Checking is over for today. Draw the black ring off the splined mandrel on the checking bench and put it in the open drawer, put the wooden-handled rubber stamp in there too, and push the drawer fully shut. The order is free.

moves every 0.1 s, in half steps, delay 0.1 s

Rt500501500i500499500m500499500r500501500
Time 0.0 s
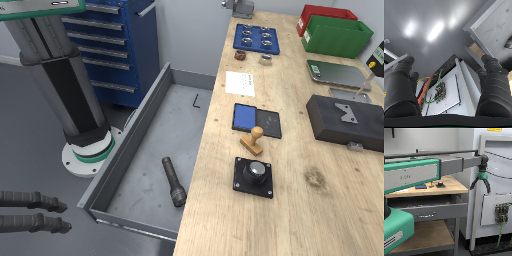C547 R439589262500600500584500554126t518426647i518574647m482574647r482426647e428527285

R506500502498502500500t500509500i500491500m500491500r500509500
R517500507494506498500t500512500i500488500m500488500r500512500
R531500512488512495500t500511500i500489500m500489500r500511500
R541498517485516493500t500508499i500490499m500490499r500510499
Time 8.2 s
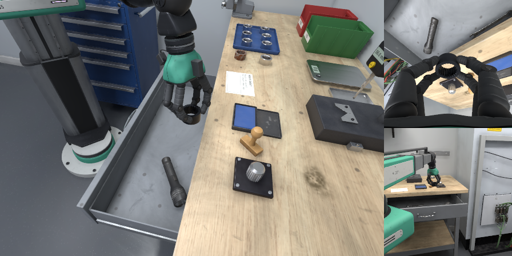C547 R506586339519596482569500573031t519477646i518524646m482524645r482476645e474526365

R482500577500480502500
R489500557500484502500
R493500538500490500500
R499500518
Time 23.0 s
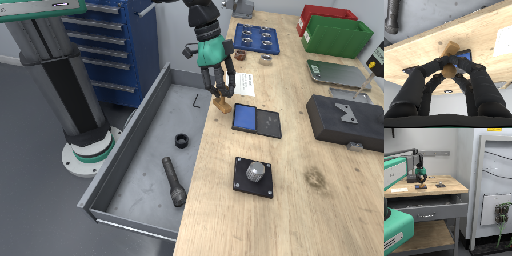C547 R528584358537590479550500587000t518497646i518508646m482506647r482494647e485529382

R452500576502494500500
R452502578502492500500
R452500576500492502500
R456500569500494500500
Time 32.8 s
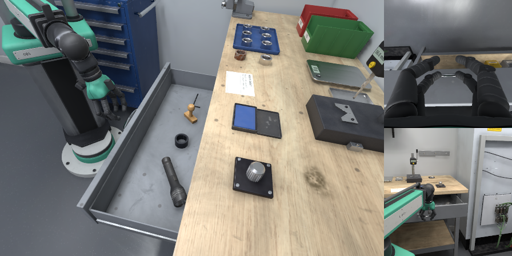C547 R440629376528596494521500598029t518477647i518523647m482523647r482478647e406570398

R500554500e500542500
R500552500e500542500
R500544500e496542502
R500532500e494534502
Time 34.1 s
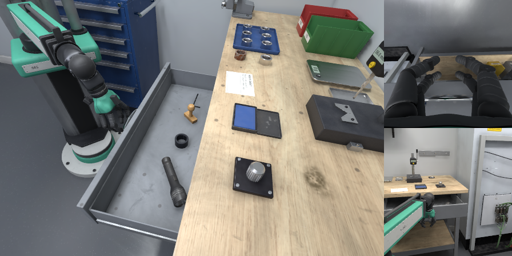C547 R443643376530595494522500598029t518477647i518523647m482523647r482478647e407585397

R535498493500500496500
R539496491498500494500
R549496488498500494500
R557496486498500494500
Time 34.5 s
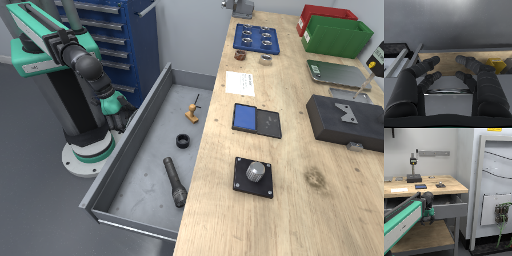C547 R451642374533594492522500598029t518477647i518523647m482524647r482477647e412585396

R567494485499500492500
R576492482499500492500m500498499
R586492479497498490500
R596490477497498488500m500497499
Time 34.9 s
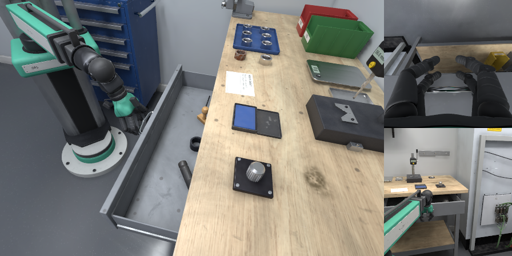C547 R464641371538592492522500598029t518477647i518523647m482525647r482477647e422585393

R600488476497500488500r500499500
R602488474497500488500
R600490474499500490500m500497500
R598492476499500492500
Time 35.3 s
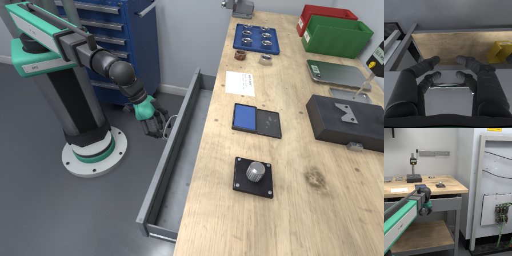C547 R485639367545589490521500598029t518477647i518523647m482524647r482477647e438585388

R590494479498500494500m500496500
R580496480
R570498483m500497499
R559498487r500501500
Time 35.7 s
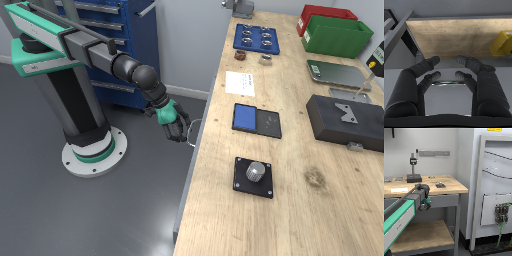C547 R505638362548587489521500598029t518477647i518523647m482523647r482476647e455585383

R547498488
R537498491
R527498492r500501499
R521498494m500499499
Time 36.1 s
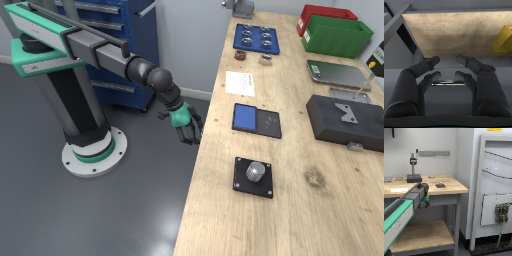C547 R515638360548587489521500598029t518477647i518523647m482522646r482476647e464585381

R512500497m500499500
hold
Rm500501501r500500501
hold
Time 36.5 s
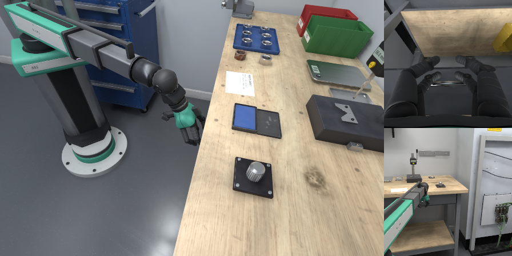C547 R518638359549587489521500598029t518477647i518523647m482521646r482478646e467585380

R500500500m500501500
R504500498m500501500
R508500499
R510500499
R510500497
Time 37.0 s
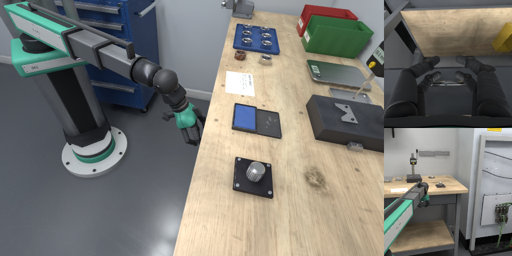C547 R519638359549587489521500598029t518477647i518523647m482523647r482477647e468585379

R512500497
R512500497
R514500497
R518500495
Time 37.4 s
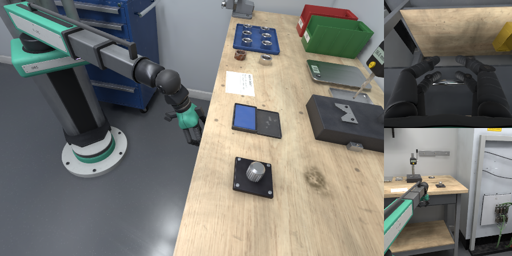C547 R520638359549587489521500598029t518477647i518523647m482523647r482477647e470585379

R500500500r500499499
hold
hold
hold
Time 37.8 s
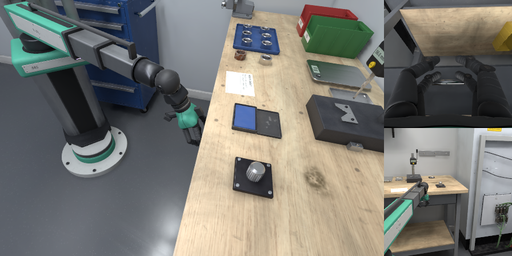C547 R520638359549587489521500598029t518477647i518523647m482523647r482477646e469585379

hold
Rr500500501
R496500500t500492500i500508500m500509500r500491501
R484500503t500484500i500516500m500520500r500480501
R467500507t500477500i500524500m500531498r500471499
R449500512t500474500i500527500m500528499r500473499
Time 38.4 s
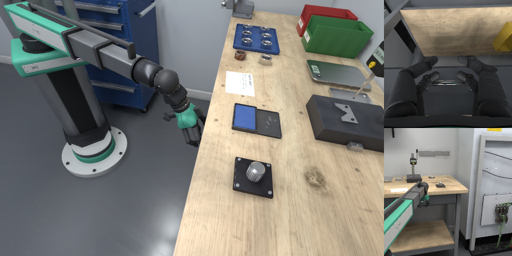C547 R519638359549587489521500598043t518470647i518529647m482530647r482470647e468585379

R437500515t500476500i500528500m500526500r500475499
R428500518t500472500i500528500m500524501r500476500
R426500518t500483500i500521499m500518500r500481500
R433500515t500490500r500489500
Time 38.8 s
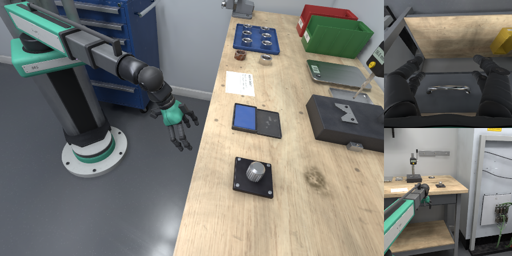C547 R505638362549587489521500598108t518438647i518562648m482565647r482437647e455585383

R445500512t500495499
R457500509t500497499
R471500506
hold
